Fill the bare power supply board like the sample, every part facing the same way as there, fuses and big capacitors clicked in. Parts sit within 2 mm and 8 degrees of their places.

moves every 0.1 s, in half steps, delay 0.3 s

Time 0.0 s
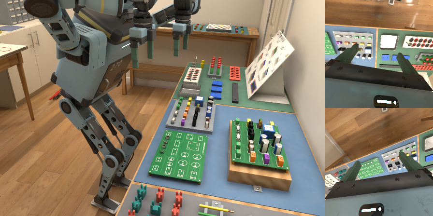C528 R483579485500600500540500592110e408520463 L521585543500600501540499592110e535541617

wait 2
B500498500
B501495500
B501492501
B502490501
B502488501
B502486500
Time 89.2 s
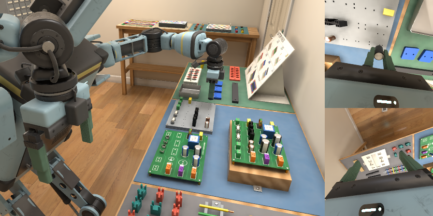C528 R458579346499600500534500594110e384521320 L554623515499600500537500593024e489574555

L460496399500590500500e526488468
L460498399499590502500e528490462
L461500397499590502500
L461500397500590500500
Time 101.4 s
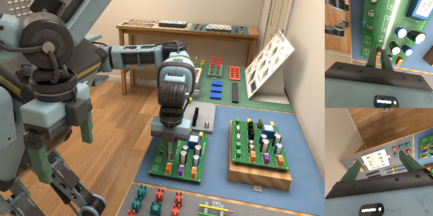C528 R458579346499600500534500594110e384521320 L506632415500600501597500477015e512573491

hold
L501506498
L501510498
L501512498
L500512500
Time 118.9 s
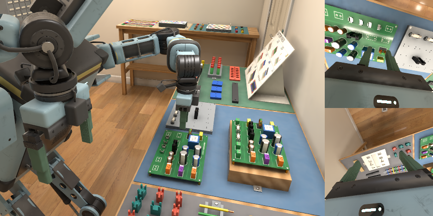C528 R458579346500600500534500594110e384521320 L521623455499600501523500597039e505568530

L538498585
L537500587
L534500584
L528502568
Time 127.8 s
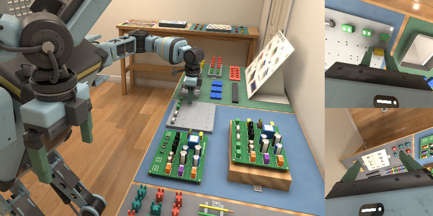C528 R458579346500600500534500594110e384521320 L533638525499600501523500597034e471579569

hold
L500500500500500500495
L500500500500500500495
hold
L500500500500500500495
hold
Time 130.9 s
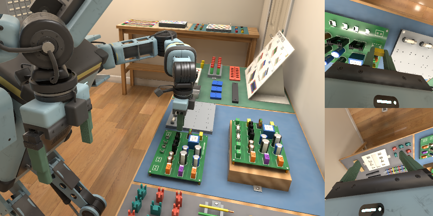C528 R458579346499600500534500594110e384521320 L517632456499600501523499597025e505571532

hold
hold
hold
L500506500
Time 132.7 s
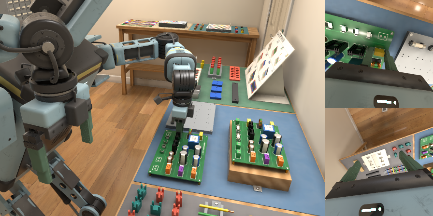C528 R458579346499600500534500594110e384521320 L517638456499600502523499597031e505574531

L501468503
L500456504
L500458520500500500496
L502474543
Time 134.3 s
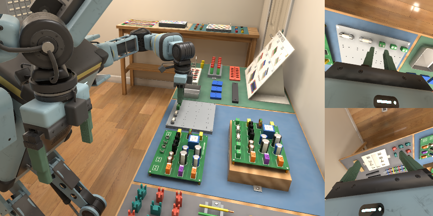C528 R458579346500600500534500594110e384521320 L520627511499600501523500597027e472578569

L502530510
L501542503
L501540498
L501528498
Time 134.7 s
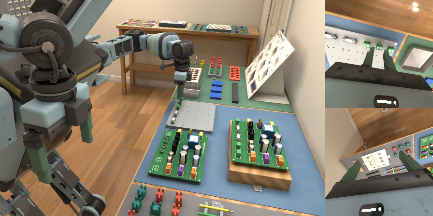C528 R458579346500600500534500594110e384521320 L521631518499600501523499597027e467580572

L500516500
hold
hold
hold
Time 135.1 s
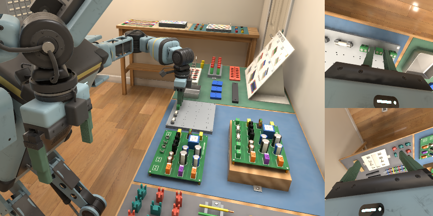C528 R458579346500600500534500594110e384521320 L521638518499600501523499597027e467580572

L501500498500500500495
hold
L500500500500500500495
L500500500500500500495
L500500500500500500495
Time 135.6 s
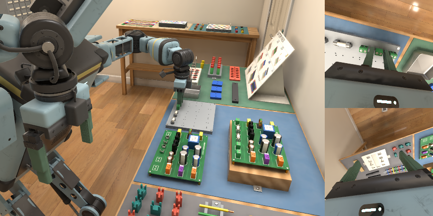C528 R458579346500600500534500594110e384521320 L521638518499600501523499597022e467580572

hold
L500498500500500500495
L500496500500500500504
L500488500
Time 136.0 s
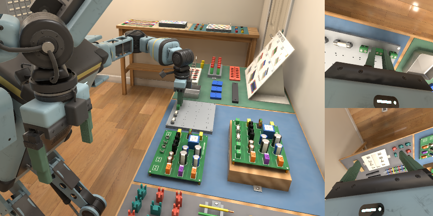C528 R458579346500600500534500594110e384521320 L521638518499600501523499597019e467580572

L500480500
L499468493500506500500
L496452480500516500500
L490454460500534500500
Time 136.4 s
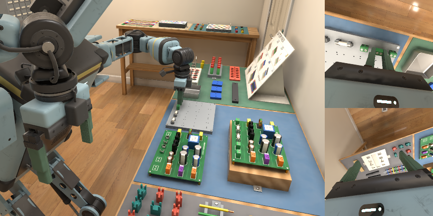C528 R458579346499600500534500594110e384521320 L521635518499600501523499597019e467580572

Re498500499 L484470433500554500500e536482479
L480486414500572500500
L477494402500582500500
L476502399500584500500
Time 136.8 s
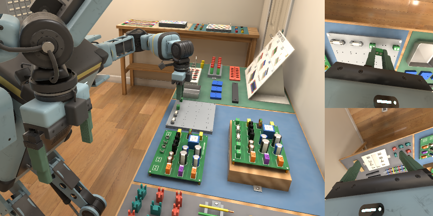C528 R458579346500600500534500594110e384521320 L519627509499600501547499588019e472578569

L477500397500584500500
L475500396499586502500e565476435
L475500396499586502500
L476500399498584499500
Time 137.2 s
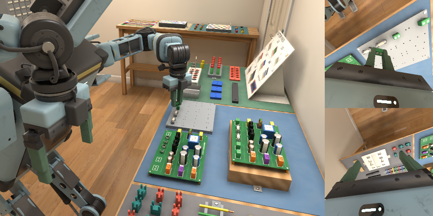C528 R458579346499600500534500594110e384521320 L514626487500600502591499542019e486574558

L477500397498584499500
L477500397500586500500
L476500399499586502500e547486403
L476500399499586502500
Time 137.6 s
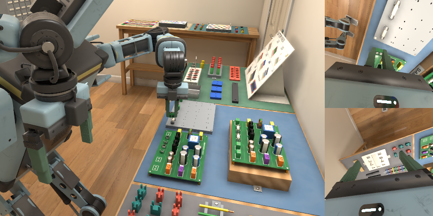C528 R458579346499600500534500594110e384522320 L508626465501600501598500478019e500570541

L477500397498586499500
L477500397498584499500
L476498399500584500500e519498396
L475502401500584500500e510500395
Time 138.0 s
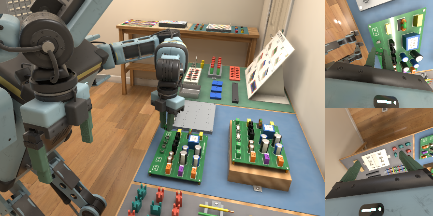C528 R458579346499600500534500594110e384521320 L503626442500600501563501422019e509569518

L476506403498582499500e505506403
L481516417497570501500e500514419
L486528439500554500500
L492530464498534499500
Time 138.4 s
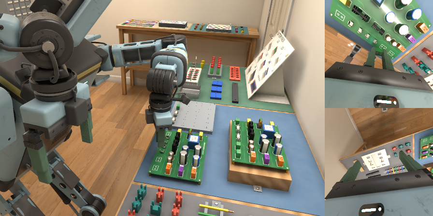C528 R458579346500600500534500594110e384521320 L498626422500600501512501401019e512569500

L496526485
L500516496500502500500
hold
L499502502500500500500
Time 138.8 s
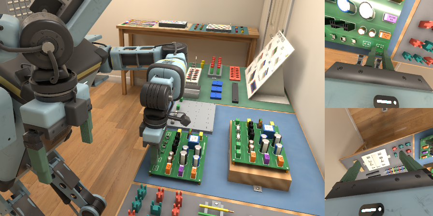C528 R458579346499600500534500594110e384521320 L495632410500600500477500403019e512573486

L499500502
hold
hold
L500506500
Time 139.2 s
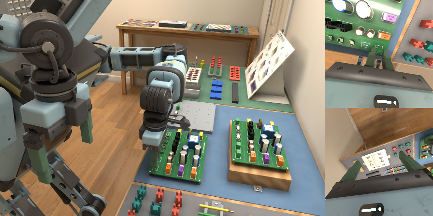C528 R458579346499600500534500594110e384521320 L495633410500600500477500403019e512574486

L500512500
L500514500
L500512500
L500512500
L500512500
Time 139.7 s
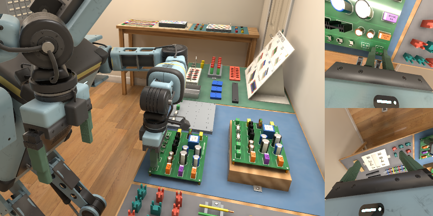C528 R458579346500600500534500594110e384521320 L495635410500600500477500403019e512575485

hold
hold
L500502500500500500510
L500502500500500500506
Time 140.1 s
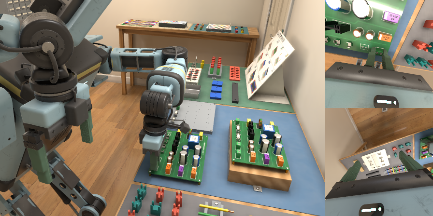C528 R458579346500600500534500594110e384521320 L495637410500600500477500403019e512576485

hold
L498490499
L500478500
L501466503500498500500
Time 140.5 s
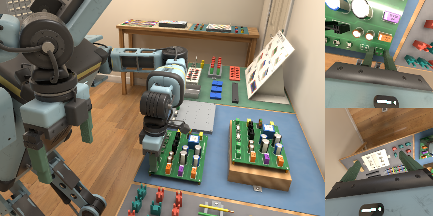C528 R458579346499600500534500594110e384521320 L495638410500600500477500403025e512576485

L502462510500492500500e499472511
L506472529500478500500
L514486552500460500503
L520496577500442500500
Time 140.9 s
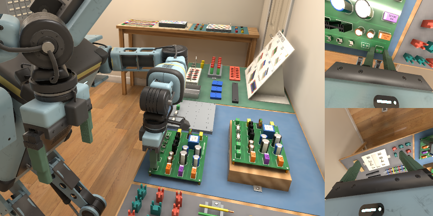C528 R458579346499600500534500594110e384521320 L495632411500600500478500402025e512572486

L524500597500428500500
L525500604500422500500e491492608
L523500603500420500500
L523498603500420500500
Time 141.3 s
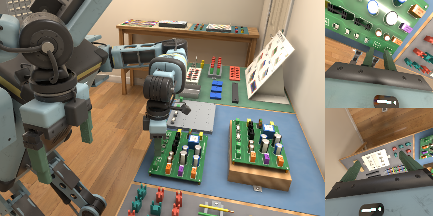C528 R458579345500600500534500594110e384521320 L498629421500600500506500400028e512571497

L525500604502420501500
L526500602502420501500
L525500604500422500500e453504597
L525500604500422500500e447504597
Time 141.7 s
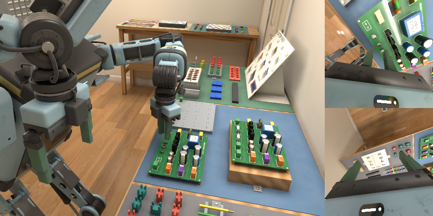C528 R458579346500600500534500594110e384521320 L504629447501600500568499427028e507571527

L525498604499420502500e440510589
L525500604502420501500e439512582
L525500604502420501500e436514574
L525500604500422500500e432516568
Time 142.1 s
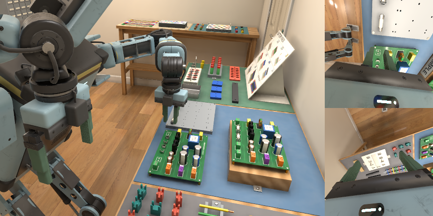C528 R458579346500600500534500594110e384521320 L510629470500600500598500479028e495573549

L525500604500422500500e431516559
L525500604502420501500e436514550
L525500604502420501500
L524500601500422500500
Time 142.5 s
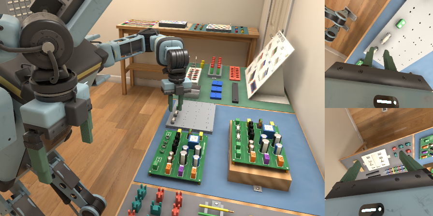C528 R458579346499600500534500594110e384521320 L515629493500600500592500539028e479576564

L523500598500424500500
L519498583502436501500
L515500564503452499500
L509508537501472498500
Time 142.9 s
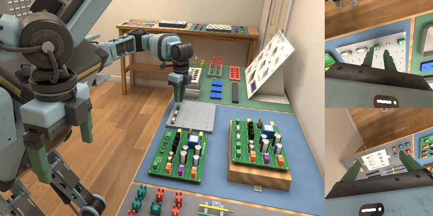C528 R458579346500600500534500594110e384521320 L520629513499600500559500581028e469579571

L504516515500488500500
L502528505
L500538500
L498534499
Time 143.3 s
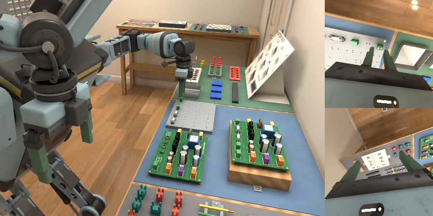C528 R458579346500600500534500594110e384521320 L523630527499600500525500597028e462580574

L501520498
L501510498
hold
hold
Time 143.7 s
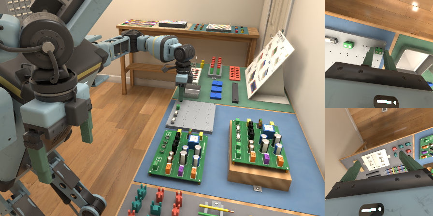C528 R458579346499600500534500594110e384521320 L523637528499600501523500597028e462581574

hold
L500500500500500500495
hold
L500500500500500500495
hold
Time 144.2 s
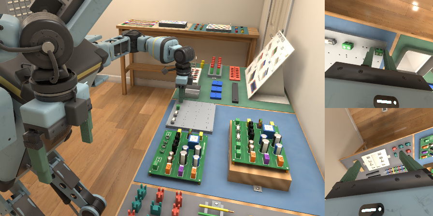C528 R458579346500600500534500594110e384521320 L523638528499600501523500597028e462581574

L500500500500500500495
hold
L500500500500500500495
L500500500500500500504
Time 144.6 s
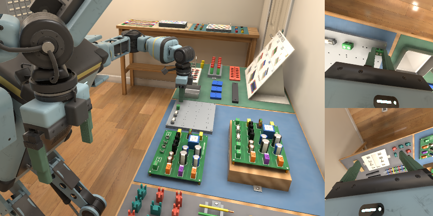C528 R458579346500600500534500594110e384521320 L523638528499600501523500597019e462581574

L500498500
L500496500
L500488500
L500480500
L499470493
L496458480
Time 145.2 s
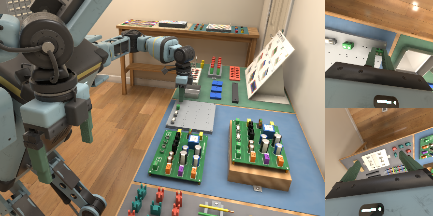C528 R458579346499600500534500594110e384521320 L523636528499600501523500597019e462581574

L490462460
L486478434
L480492414
Re502500501 L477498402e553484471
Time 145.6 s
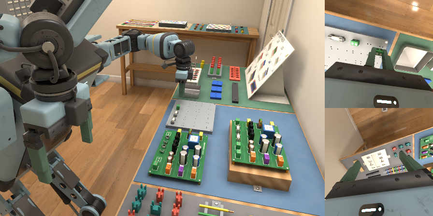C528 R458579346500600500534500594110e384521320 L522629524499600501523500597019e464580573

L477500397
L477498397
L476500399
L478500400
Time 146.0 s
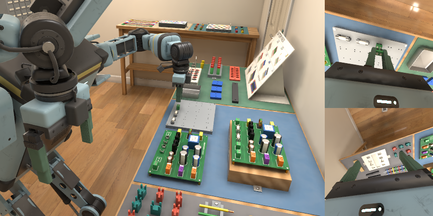C528 R458579346499600500534500594110e384521320 L518628503500600501523499597019e476577567

L477502397e567482434
L475500396e565478424
L477500397e560482417
L476500399e557486409
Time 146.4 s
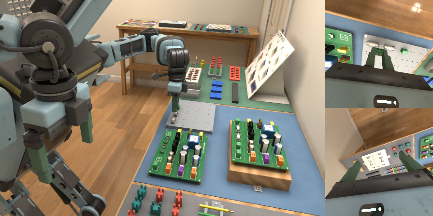C528 R458579346500600500534500594110e384521320 L512628480499600501523499597019e491573554

L476498399e551486407
L477498397e546488400
L476500399e538492401
L476502399e531494398
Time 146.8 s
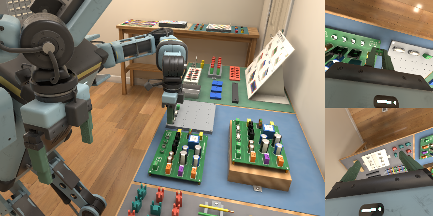C528 R458579346499600500534500594110e384521320 L507628458499600501523499597019e504569534

L478500400e523494396
L479502402e516496397
L481510417e508500414
L486520439
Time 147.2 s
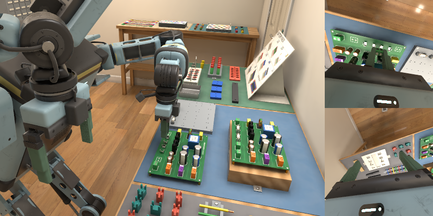C528 R458579346499600500534500594110e384521320 L502628435499600501523499597019e511568511

L492524464
L496520485
L499514497
hold
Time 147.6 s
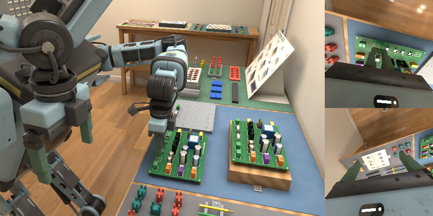C528 R458579345499600500534500594110e384521320 L498631421500600501523499597019e512569496

hold
hold
L500506500
L500512500
L500514500
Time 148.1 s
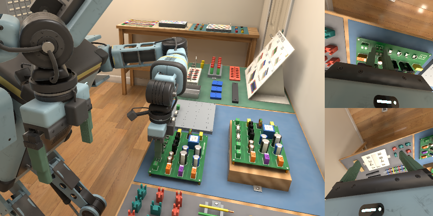C528 R458579346500600500534500594110e384521320 L498633420500600501523499597019e512570496

L500514500
L500512500
L500512500
hold
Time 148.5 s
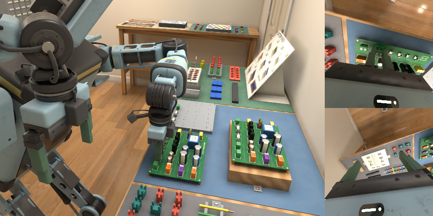C528 R458579346500600500534500594110e384521320 L498636421500600501523499597019e512571495

hold
L500502500502500501510
L500502500502500501506
hold
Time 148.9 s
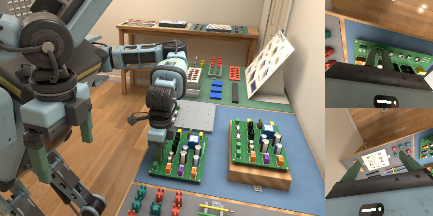C528 R458579346500600500534500594110e384521320 L498637421500600501523499597019e512572495

hold
L500498500
L500490500
L500478500
L501466503
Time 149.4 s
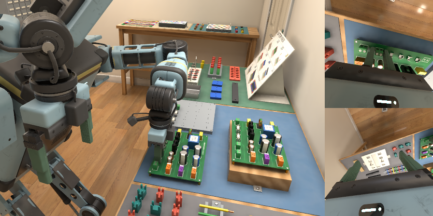C528 R458579346499600500534500594110e384521320 L498638421499600502523499597025e512573495

L502460510500500500520
L506472531
L511488553e498486558
L519496579
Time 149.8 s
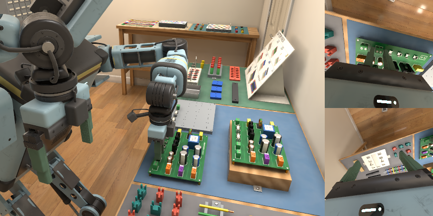C528 R458579346500600500534500594110e384521320 L498632421499600502523499597025e512569496

L522498596
L523500603500500500500
L523500603
L523500603e464506604
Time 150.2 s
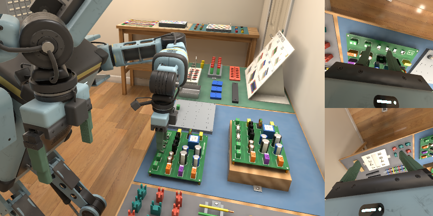C528 R458579346500600500534500594110e384521320 L501629435499600501523499597045e510568514

L523498603e453504599
L523498603e449508593
L522500600e445512587
L521498584
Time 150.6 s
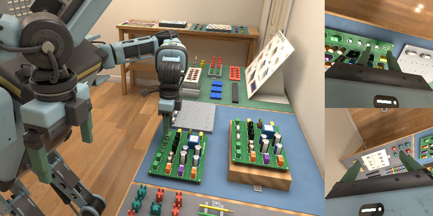C528 R458579346500600500534500594110e384521320 L507629458499600501523499597045e502570537

L515500564
L509504537
L504510515
L501522503
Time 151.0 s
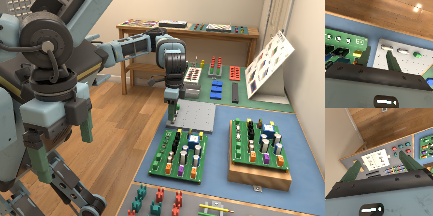C528 R458579346500600500534500594110e384521320 L511629478499600501523500597045e491573553

L500532500
L500530500
L500520500
L500510500
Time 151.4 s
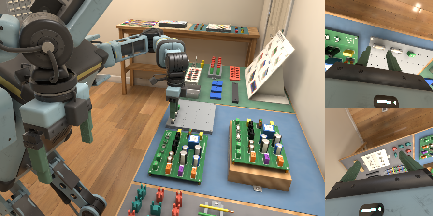C528 R458579346500600500534500594110e384521320 L512632481499600501523499597045e490575554

hold
hold
hold
L500500500500500500492
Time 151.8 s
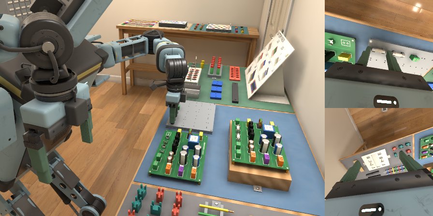C528 R458579346499600500534500594110e384521320 L512636481499600501523499597045e490576554

hold
L500500500500500500492
hold
hold
